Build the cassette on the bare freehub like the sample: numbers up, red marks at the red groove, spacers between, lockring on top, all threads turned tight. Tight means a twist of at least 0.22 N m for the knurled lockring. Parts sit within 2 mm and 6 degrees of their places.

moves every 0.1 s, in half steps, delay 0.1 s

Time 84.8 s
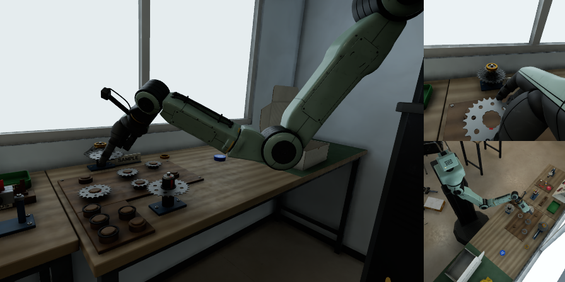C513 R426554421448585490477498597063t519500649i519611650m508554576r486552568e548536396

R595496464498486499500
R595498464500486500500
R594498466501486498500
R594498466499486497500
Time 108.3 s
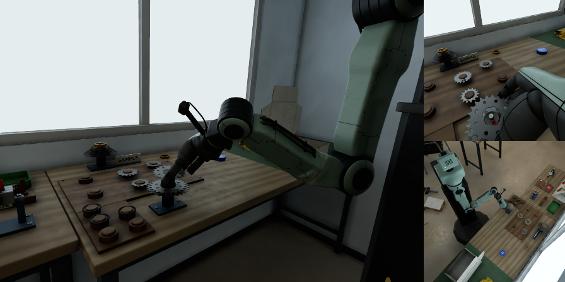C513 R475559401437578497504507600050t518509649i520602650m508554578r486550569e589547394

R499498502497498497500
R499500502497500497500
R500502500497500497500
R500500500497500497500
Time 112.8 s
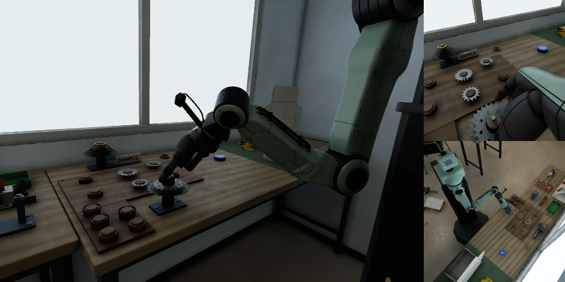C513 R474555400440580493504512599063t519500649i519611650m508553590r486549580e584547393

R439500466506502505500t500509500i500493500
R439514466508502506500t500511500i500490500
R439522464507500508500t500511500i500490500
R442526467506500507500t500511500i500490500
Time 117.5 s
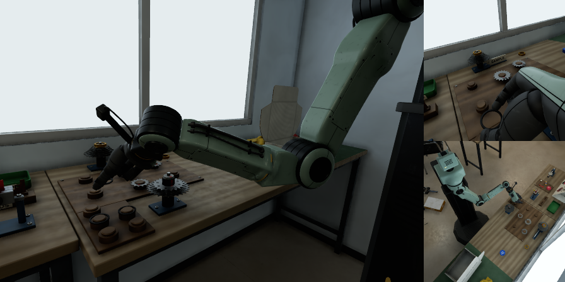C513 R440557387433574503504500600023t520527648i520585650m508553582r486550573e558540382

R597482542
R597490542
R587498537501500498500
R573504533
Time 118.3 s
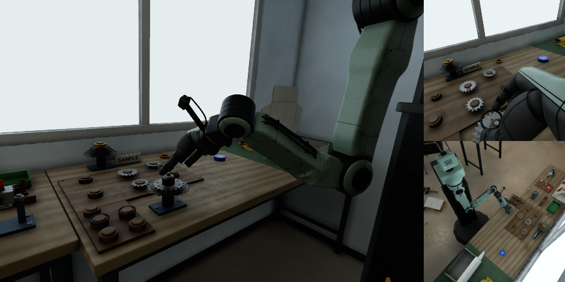C513 R474553401433574503504500600023t520527648i520585650m508553582r486550573e589547394

R502520501
R500506500
hold
hold
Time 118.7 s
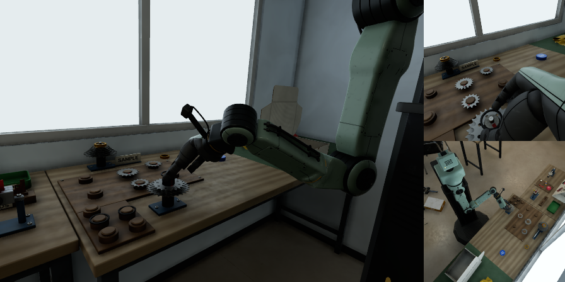C513 R476557402434575503505500600023t520527648i520585650m508553582r486550573e591547394

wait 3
R500506500
R501514498499500502500
R501514498
R500510500
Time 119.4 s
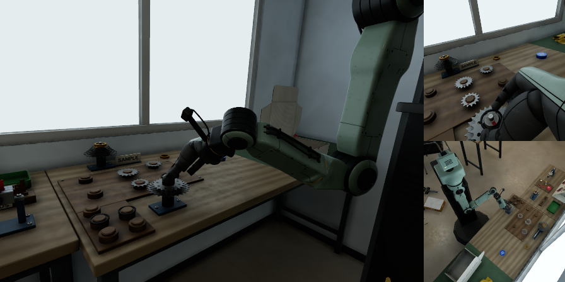C513 R476559401433574503505500600023t520527648i520585650m508553582r486550573e592547395

R500510500
R500512500
hold
Rt500502500i501497500
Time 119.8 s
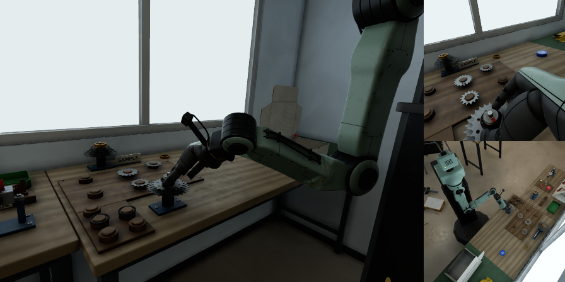C513 R476562401433574503505500600023t520527648i520585650m508553582r486550573e593547395

Rt500501500i500499500
Rt500499500i500501500
hold
Rt500499500i500501500
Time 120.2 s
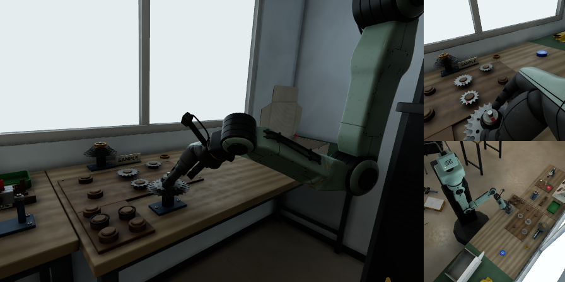C513 R476562401433574503505500600025t519525648i520587650m508553582r486550573e593547395

Rt500499500i500501500
Rt500498500i500502500
hold
Rt500498500m500500503r500499503
Ri500501500m500500505r500499505
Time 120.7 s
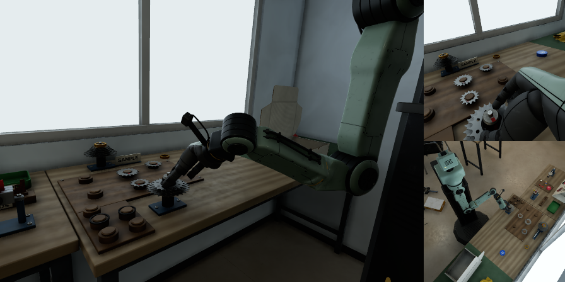C513 R476562401433574503505500600027t519524648i520588650m508553582r486550573e593547395

Ri500501500m500500506r500499505
Ri500501500
Rt500499500r500500502
Rm499500501
Rm499500501
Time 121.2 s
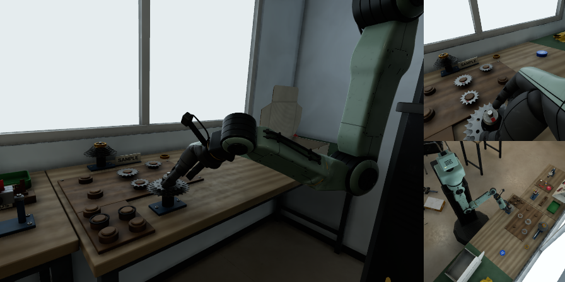C513 R476562401433574503505500600029t519523648i520590650m508552588r486548579e593547395

Rr500500501
Rm500500501
R500498500t500498500i500502500
R499478502t500494500i500506500
R495458506t501491500i500509500
R474460532502504501500t501489500i500511500
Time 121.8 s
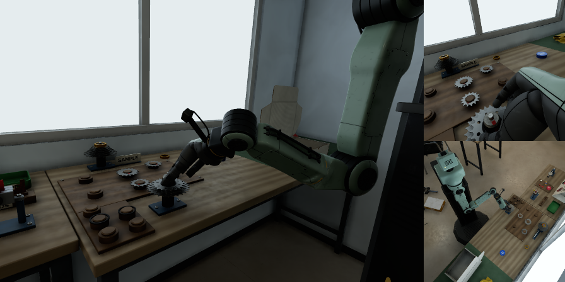C513 R475558402433574503505500600035t519519648i520593650m508552589r486548580e592547395

R451474559502508501500t500489500i500511500
R438494575501508503500t500491500i500508500
R433510582501508503500
R434518582501510503500
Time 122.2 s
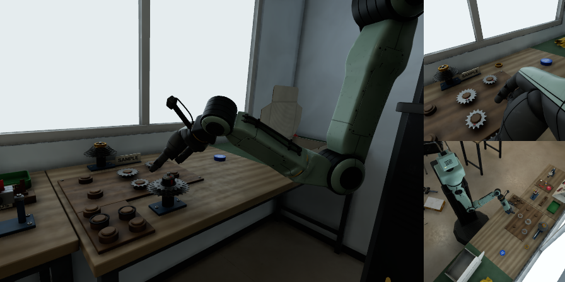C513 R464554415433574507510500600053t520506648i520606650m508552589r486548580e583547393

R435518581504510502500
R438522575504508502500
R442526570503508503500
R452528564501508503500
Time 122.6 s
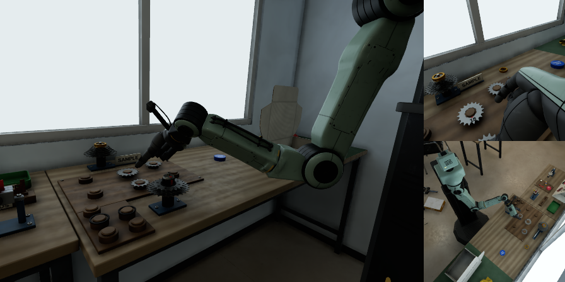C513 R450559433433573512516499599055t520505648i520607650m508552589r486548580e570544395

R461530553502506501500
R469528541502504501500
R476524529
R486514516
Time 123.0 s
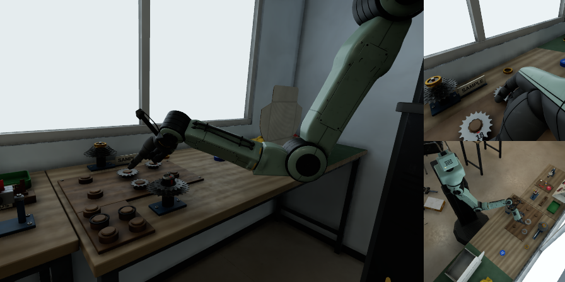C513 R441565444433572515520498598055t520505648i520607650m508552589r486548580e562542398

hold
hold
hold
hold
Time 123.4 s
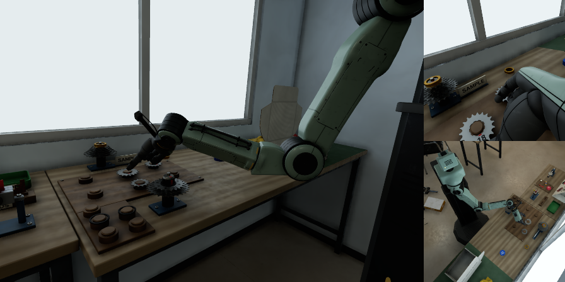C513 R440566445433572515520498598055t520505648i520607650m508552589r486548580e560541398

R500502500
hold
hold
R486508502
R469518506
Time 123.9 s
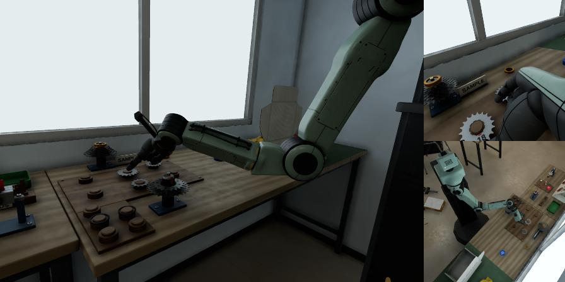C513 R440567445433572515520498598055t520505648i520607650m508552589r486548580e560541398

R462524507
R464526506
R476522505
R486518502
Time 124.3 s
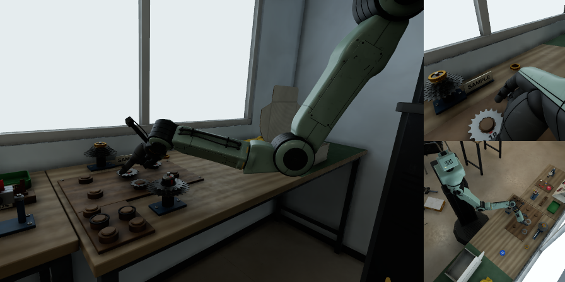C513 R433572446433572515520498598055t520505648i520607650m508552589r486548580e554538399

R493518501
R497520501
hold
R502502501
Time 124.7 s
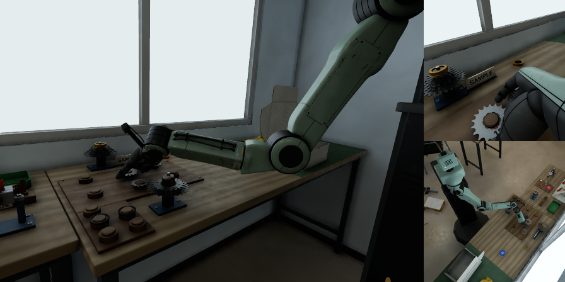C513 R431576446433572515520498598055t520505648i520607650m508552589r486548580e551537399

hold
Rt500506500i500496500
Rt500508500i500492500
Ri500489500
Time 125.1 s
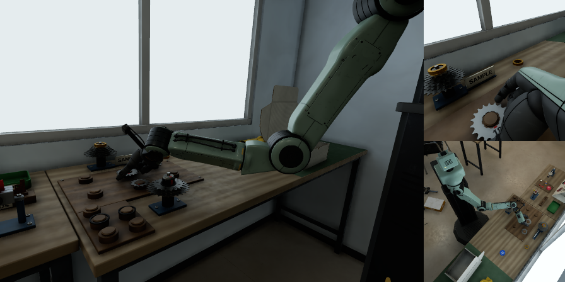C513 R431577446433572515520498598054t520506648i520606650m508552589r486548580e552537400

Rt500506500i500494500
Rt500503500i500498500
Rt500507500i500495500m500500497r500500497
Rm500500496r500500496
Rt500508500i500494500
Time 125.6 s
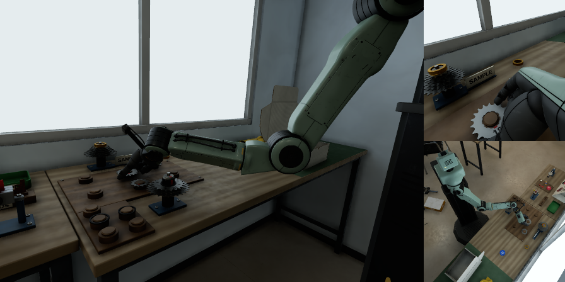C513 R431577446433572515520498598046t520511648i519600650m508552589r486548579e552537400

Ri501493500m500500496r500500497
R500500500t500507500m500500496r500500497
hold
Rm500500496r500501497
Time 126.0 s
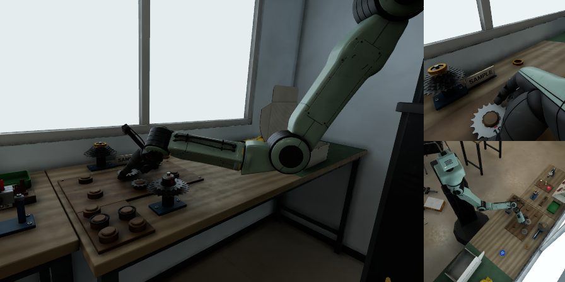C513 R431577446433572515520498598045t519512648i519600650m508553583r486548574e552537399

hold
R500492500
R501480498m500501499r500501498
R503462497
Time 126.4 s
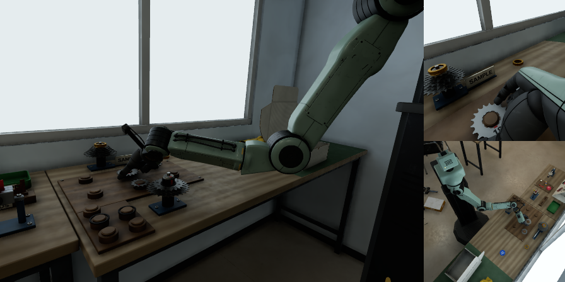C513 R431576446433572515520498598045t519512649i520600650m508553580r486549571e552537399

R508446493
R517434481500498500500
R532428468500496500500
R547436453500494500500
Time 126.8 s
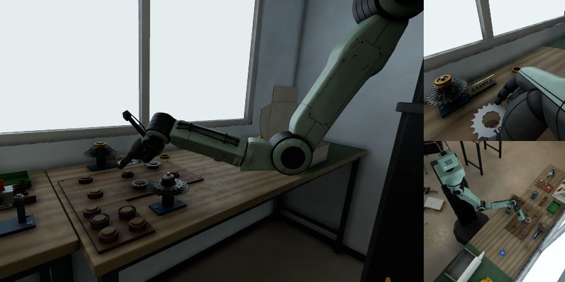C513 R433565444432572515519498598046t519512649i520600650m508553579r486550570e553538399

R559454441500494500500
R565470433500494500500
R568484432500494500500
R569494430500494500500
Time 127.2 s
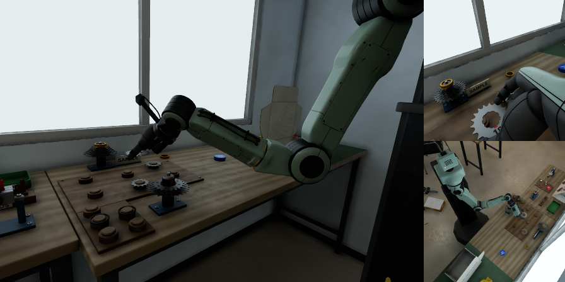C513 R445554432432572512515498599046t519512649i520600650m508553579r486550570e564542395

R570496428500492500500
R571496429501492498500
R571496431499494497500
R564498437498494499500
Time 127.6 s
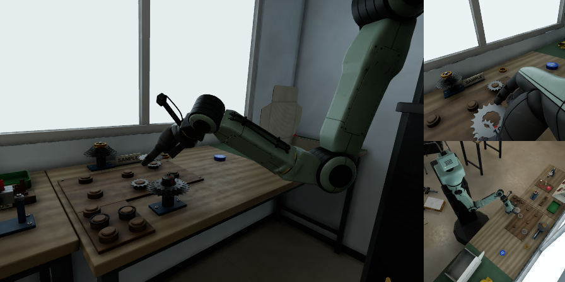C513 R461552416432572509510497599046t519512649i520600650m508553579r486550570e579546393

R552502447500494500500
R540510459
R529514469
R518522480498498499500
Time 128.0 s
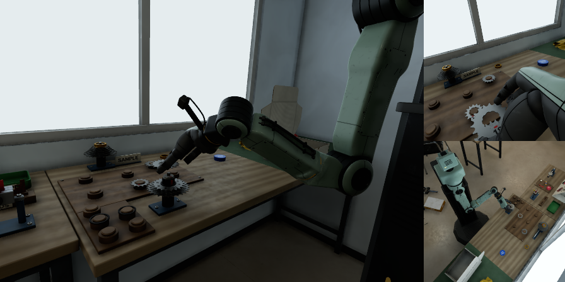C513 R473552404431572506506497600046t519512649i520600650m508553579r486550570e589547394

R509528491
R503524499
R500512500
hold
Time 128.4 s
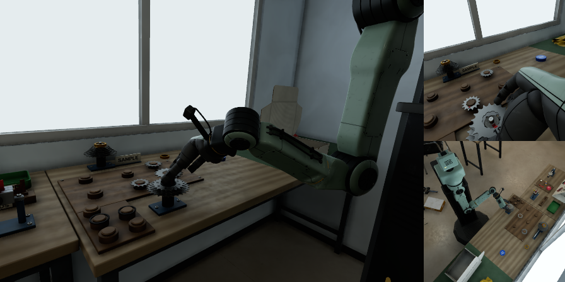C513 R476557401431573505506498600046t519512649i520600650m508553579r486550570e593547395

hold
hold
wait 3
R500508500
R499514502
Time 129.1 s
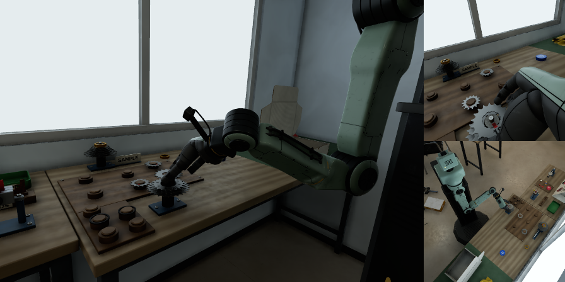C513 R476558401431573505505498600046t519512649i520600650m508553579r486550570e593547395

R501514503
R502512501t501507500
R501512498
R500514500
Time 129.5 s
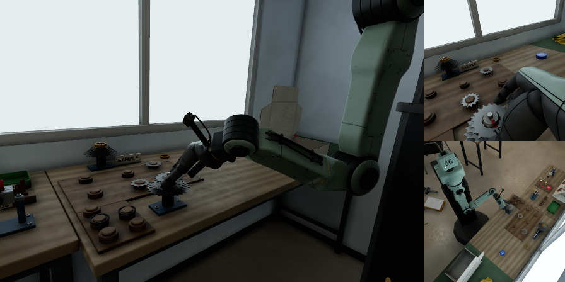C513 R476561402431573505505498600046t519512649i520600650m508553579r486550570e594547395

R500508500
R500502500t501505500i500495500
Rt500502500i500498500
Rt500499500i500501500
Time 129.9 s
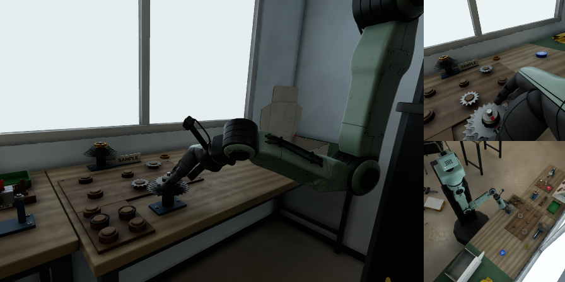C513 R476562401431573505505498600046t520512649i519600650m508553579r486550570e594547395

hold
Rt500499500i500501500
Rt500499500i500501500
Rt500497500i500503500
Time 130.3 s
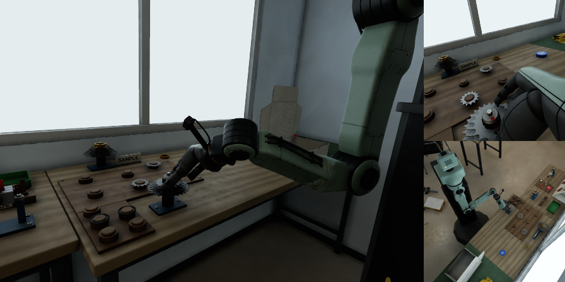C513 R476562402431573505505498600049t520510649i519602650m508553579r486550570e594547395

Rt500495500i500505500m500499503r500499503
Rt500496500i500504500m500499506r500499506
Ri500502500m500500507r500499507
Rm500500506r500499506
Rm500500504
Rm500500503r500500502
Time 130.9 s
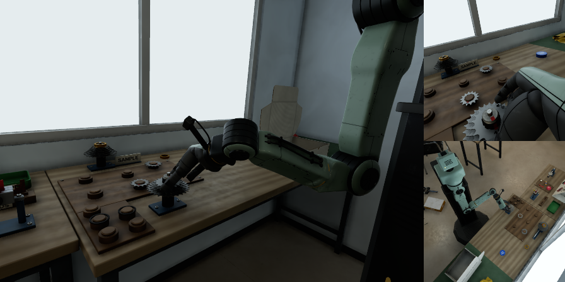C513 R476562402431573505505498600054t520506649i519606650m508553586r486549577e594547395

hold
Rr500500501
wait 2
R500478500
R496458494
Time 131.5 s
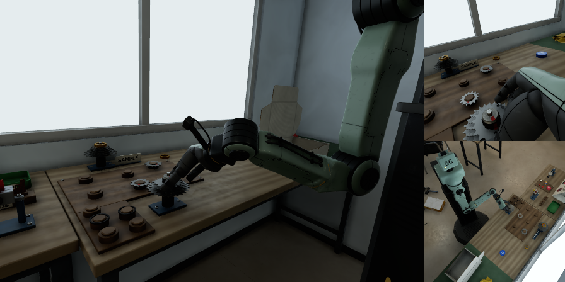C513 R476562402432573505505498600054t520506649i519606650m508553589r486548580e594547395

R478458470500506500500
R457472445498510499500t500502500i500498500
R442494428499512497500t500506500i500495500
R439514422499512497500t500509500i500491500
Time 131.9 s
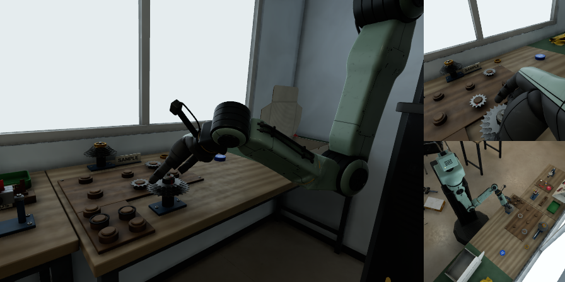C513 R469554393432573508511499599053t520507649i519605650m508553589r486548580e584547391

R442524424498512499500t500511500i500490500
R449528433498510499500t499500500i500499500
R457530444499506497500t500504500i501496500m500500499r500500499
R463530450496506498500t500499500i500498500m500500501r501500500
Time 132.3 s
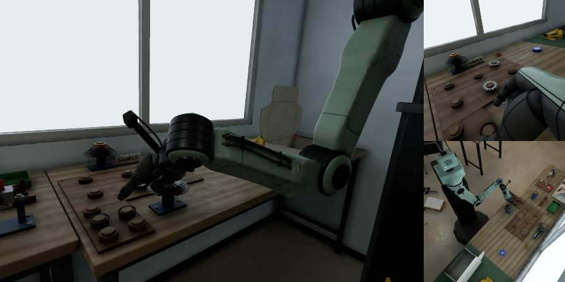C513 R457560378434573514520499598041t519514649i519597650m508553589r486548580e566542380

R472528461t500504500i500495500
R480522471498502499500t500504500i500496500m500500501r500500501
R489512486t500505500i500497500
Rt500501500i500499500
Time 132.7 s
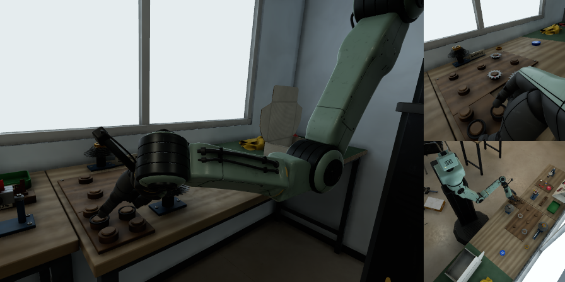C513 R451566370435574515523500597035t519518649i520592650m508553590r487548580e558538374

Rt500504500i500495500m500500498r500500498
R502500501t500501500i500499500m500500499r500500499
Rt500502500i500498500
Ri499502500m500500501r500500501
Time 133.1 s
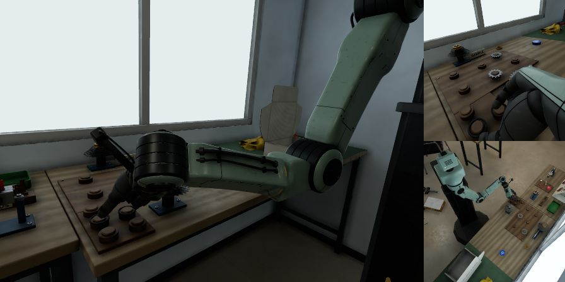C513 R451566370435574515523500597031t519521649i520590650m508553589r487548579e557537373

hold
Ri500501500
R497502501
R485510504
R471518507
R464524508
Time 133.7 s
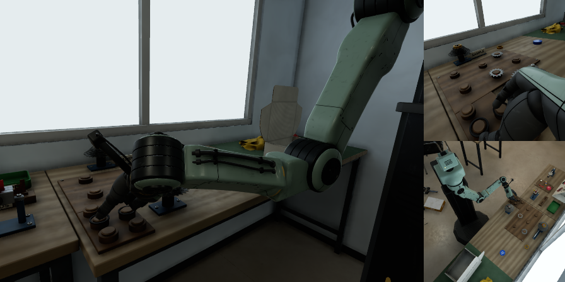C513 R449568370435574515523500597031t519521649i520591650m508553589r487548580e557537373

R466524507
R477522507
R485518504
R493520501
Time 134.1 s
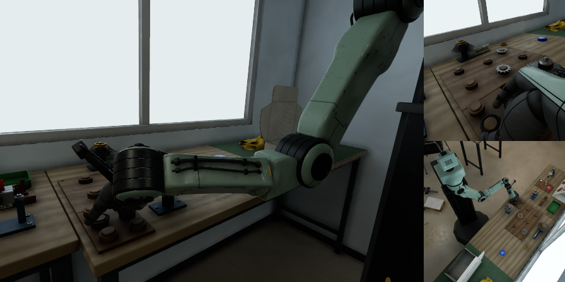C513 R442573372435574515523500597031t519521649i520591650m508553589r487548580e551534372

R497518501
R500512500
hold
hold
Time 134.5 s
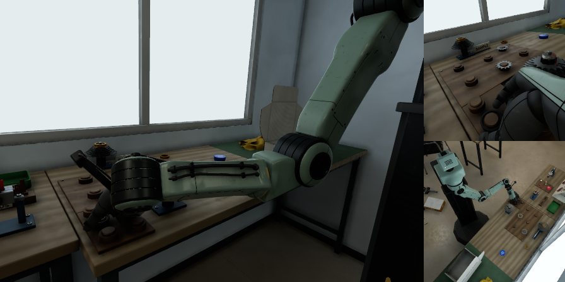C513 R441576372435574515523500597031t519521649i520591650m508553589r487548580e551534372

Rt500502500i500498500
Rt500505500i500495500
Rt500509500i500492500
Rt500501500i500499500
Rt500504499i500496499m500500498r500500498
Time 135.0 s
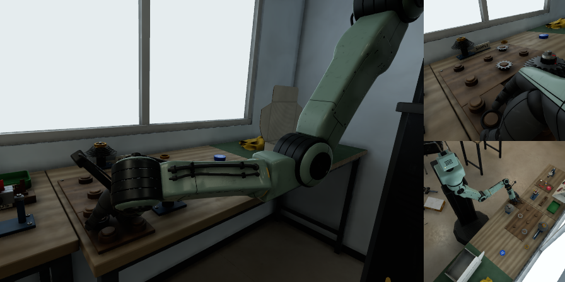C513 R441576372435574515522500597023t519527649i520586650m508553589r487548580e551534372

Ri500496499m500500496r500500496
Rt500505499i500495499
Rm500500496r500500496
Rm500500496r500501497
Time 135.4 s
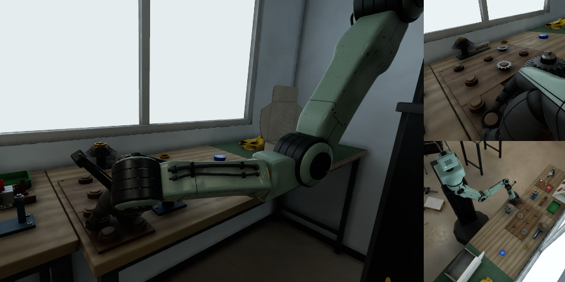C513 R441576372435574515522500597022t519527648i520585650m508553586r487548576e551534372

hold
Rm500500498r500501498
hold
hold
R500484500
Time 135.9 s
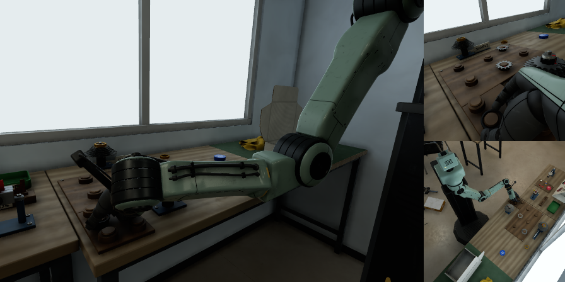C513 R441576372435574515522500597022t519527648i520585650m508553582r487550572e551534372

R501468503
R505450504
R513436510
R530428527
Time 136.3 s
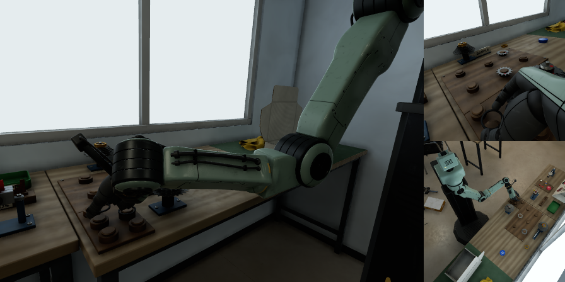C513 R442567372435574515522500597022t519527648i520585650m508553582r487550572e551534373

R547430541
R561444554
R572464565
R576480569503500499500
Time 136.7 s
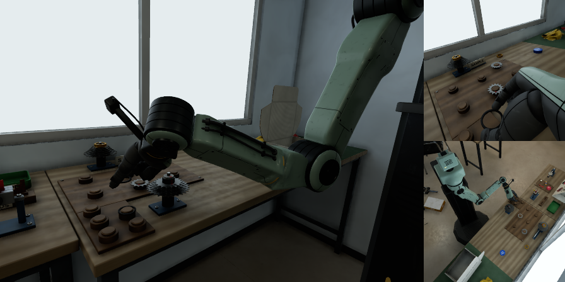C513 R453554382435574514522501598022t519527648i520585650m508553582r487550572e559539378

R577490568
R569498562
R558502550
R544508538
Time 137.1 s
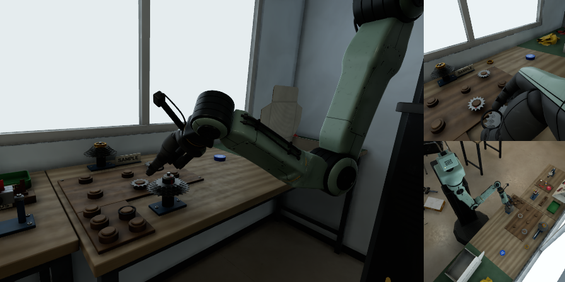C513 R469552396435575514522500598022t519527648i520585650m508553582r487550572e574545387

R530516527
R515524516
R506530507
R502520501
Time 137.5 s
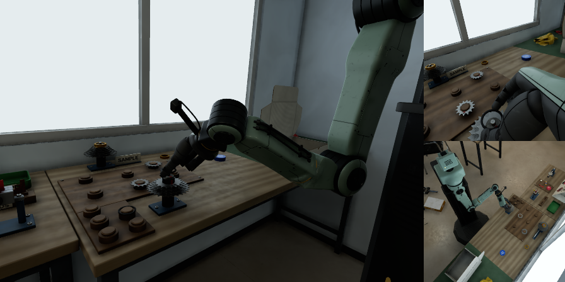C513 R475555401435574515522499598022t519527648i520585650m508553582r487550572e583546391

hold
hold
R500500500
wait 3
R500506500
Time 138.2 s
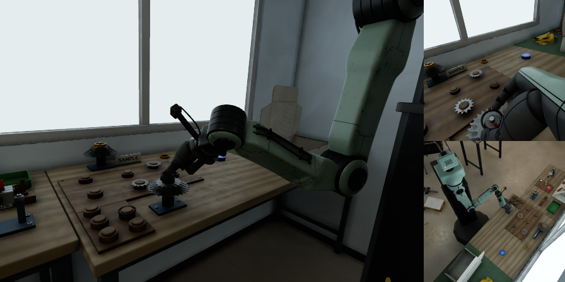C513 R475557401435574515522499598022t519527648i520585650m508553582r487550572e584547391

R500512500
R500512500
R500508500
R500506500
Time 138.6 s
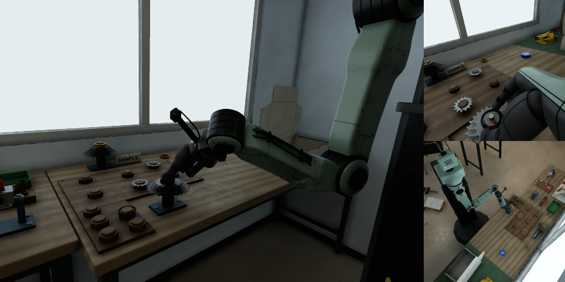C513 R475559401435575515522499598022t519527648i520585650m508553582r487550572e584547391

R500506500
hold
Rt500502500i500497500
Rt500501500i500499500
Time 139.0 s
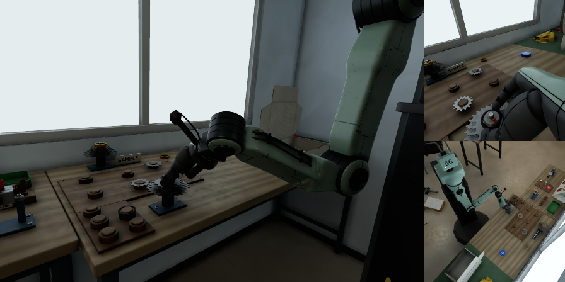C513 R475560401435574515522499598022t519527648i520585650m508553582r487550572e585547392

Rt500499500i500501500
hold
Rt500499500i500501500
Rt500498500i500501500
